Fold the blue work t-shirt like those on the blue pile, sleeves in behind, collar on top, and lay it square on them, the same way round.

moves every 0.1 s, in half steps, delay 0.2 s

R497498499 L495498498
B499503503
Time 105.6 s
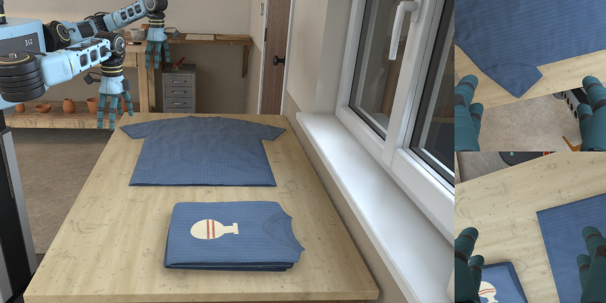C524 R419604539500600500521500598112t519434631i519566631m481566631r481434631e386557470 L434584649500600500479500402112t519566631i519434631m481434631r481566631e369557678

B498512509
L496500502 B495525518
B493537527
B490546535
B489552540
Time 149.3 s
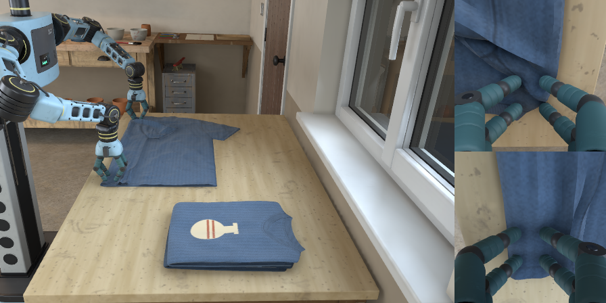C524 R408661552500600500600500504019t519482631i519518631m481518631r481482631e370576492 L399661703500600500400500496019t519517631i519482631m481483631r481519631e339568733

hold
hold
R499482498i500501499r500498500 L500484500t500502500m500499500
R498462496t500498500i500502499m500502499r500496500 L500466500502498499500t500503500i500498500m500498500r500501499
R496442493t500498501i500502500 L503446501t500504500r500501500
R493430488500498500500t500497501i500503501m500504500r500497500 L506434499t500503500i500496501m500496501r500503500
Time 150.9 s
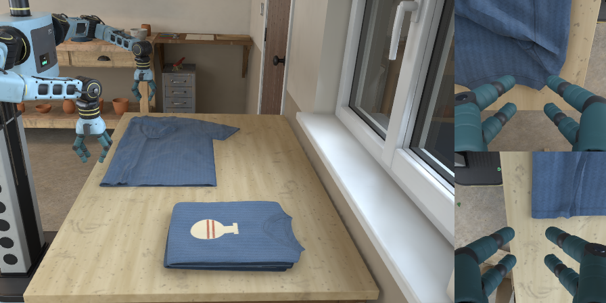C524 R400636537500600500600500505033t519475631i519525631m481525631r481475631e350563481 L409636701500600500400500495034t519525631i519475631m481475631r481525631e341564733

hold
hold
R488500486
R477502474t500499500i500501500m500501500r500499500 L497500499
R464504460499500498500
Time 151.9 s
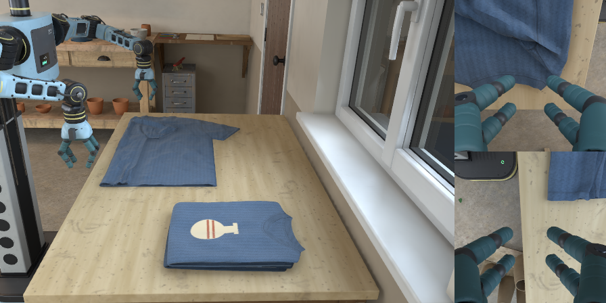C524 R391637528501600500600499504037t519473631i519527631m481527631r481473631e338559479 L410635701500600500400500495034t519525631i519475631m481475631r481525631e342565733

R437530448498500496500i500502500m500502500
R437532452499500494500t500498500i500503500m500503500r500497500
R437538457501500490500t500498500
R438542463500500484500t500497500i500502500m500503500
R440548469501500481500t500498500i500502500m500502500r500498500
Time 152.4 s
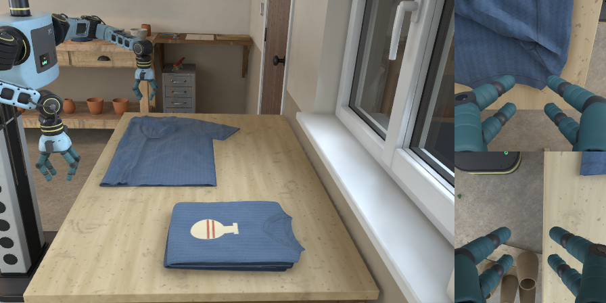C524 R379643517504600500600496504042t519471631i519529631m481529631r481470631e322552481 L410635701500600500400500495034t519525631i519475631m481475631r481525631e342565733

R442550473501500481500t500498500i500502500m500502500r500498500
R446552477501500481500
R451552481502500483500i500502500m500502500r500498500e467500511
R457548487501500486500t500499500e474508507
R464542493500500488500m500501500
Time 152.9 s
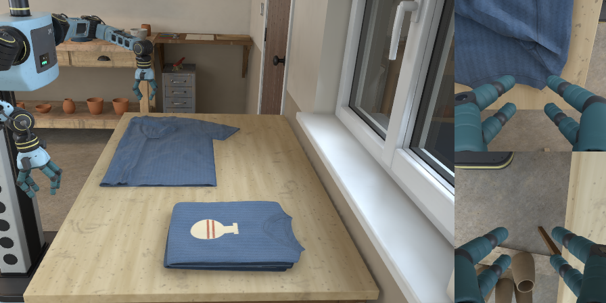C524 R368654511517598500598483504048t519468631i519532631m481532631r481468631e312545484 L410635701500600500400500495034t519525631i519475631m481475631r481525631e342565733

R475528496
hold
hold
hold
hold
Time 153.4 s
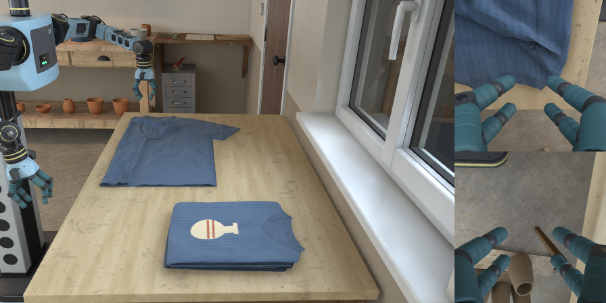C524 R362660510524597501597476504049t519467631i519533631m481533631r481467631e308547485 L410635701500600500400500495034t519525631i519475631m481475631r481525631e342565733

R511482503500500504500i500499500r500501500 L508500493t500499500
R522466506499500507500t500501500i500498500m500498500r500502500 L517502489
R536450512500500512500i500499500m500499500r500501500 L528502485
R544444517500500516500i500498500m500498500r500502500 L534504483
R553440521499500519500i500499500m500499500r500501500 L539504479
R558440527500500521500t500501500i500498500m500498500r500502500 L543506474
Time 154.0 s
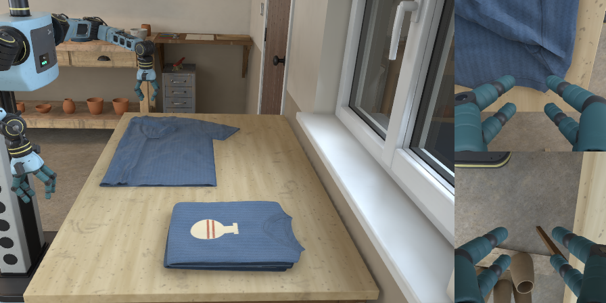C524 R366655511519598500598481504048t519468631i519532631m481532631r481468631e310545485 L413636699500600500400500495033t519525631i519475631m481475631r481525631e345566732

R563444531500500521500i500499500m500499500r500501500 L546506472500500500500
R569452537501498518500i500499500m500499500r500502500 L550506470
R577462544501500513500t500502500r500501500 L553506471
R585468554499500507500t500501500i500499500m500499500r500502500 L554506470t500501500i500499500e553514473
R589474563500500504500t500505499i500493499m500493499r500507498 L556506469e556512469
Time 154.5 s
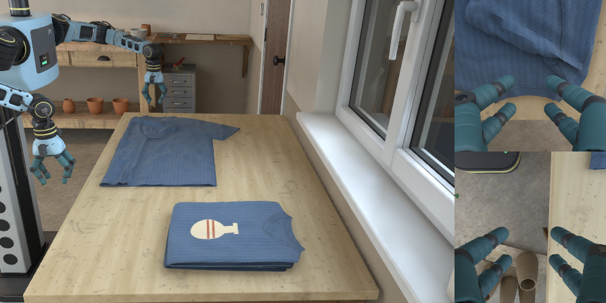C524 R379644517505600500600495504045t519469631i519530631m481531631r481470631e319548482 L422637694500600500400500495033t519525631i519475631m481475631r481525631e354570729

R593476570499500503500t500501500i500499500m500499500r500502500 L558506468e559510465
R596482570t500504499i500494499m500494499r500506499 L559506465
R599484571499500503500t500500501i500501500m500501500r500498500 L560506467m500499500
R599490567m500501500r500498500 L557506466
R597494563t500500501i500501500m500501500r500498500 L556506469
